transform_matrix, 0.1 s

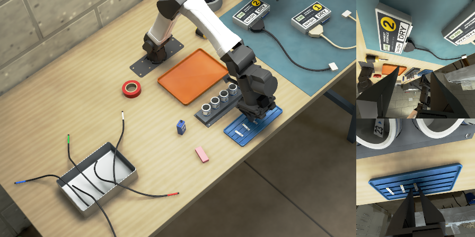R 485 -265 25, 36 2 -93, -5 100 0, 16. L 220 73 129, 32 -51 -80, 93 31 17, 75. Camera 1232 -1024 1538, -49 32 -81, 66 75 -10
right matrix: -0.931 -0.046 0.363 0.485 -0.042 0.999 0.019 -0.265 -0.363 0.002 -0.932 0.025; gripper: 0.016
left matrix: -0.163 0.934 0.317 0.220 0.803 0.312 -0.508 0.073 -0.574 0.172 -0.801 0.129; gripper: 0.075

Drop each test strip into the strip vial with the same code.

right matrix: -0.931 -0.046 0.363 0.484 -0.042 0.999 0.019 -0.265 -0.363 0.002 -0.932 0.020
